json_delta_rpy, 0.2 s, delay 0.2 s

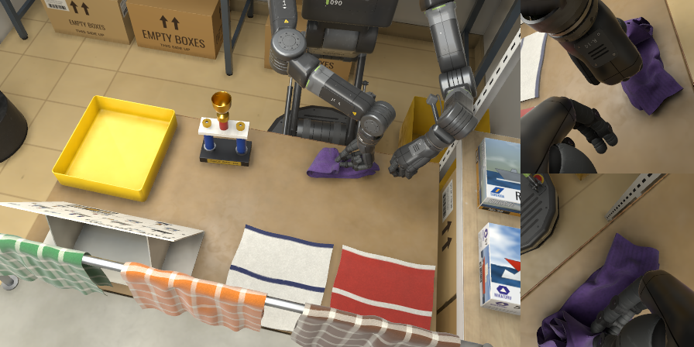R 493 31 42, 8 -69 -72, -9 72 -69, 0, tips 14 40 125, 24 51 126, 5 51 125, -10 43 56, -22 42 51. L 527 211 86, -7 20 -98, -32 92 21, 32, tips 15 -23 124, 23 -70 126, 6 -70 125, -10 -41 66, -21 -39 60. Base. Camera 1293 -112 1173, -53 -7 -84, -14 99 1

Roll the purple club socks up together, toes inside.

{"right": {"position": {"x": -1.4, "y": 3.0, "z": -1.0}, "rotation": {"roll": 1.0, "pitch": -0.2, "yaw": 0.3}}}
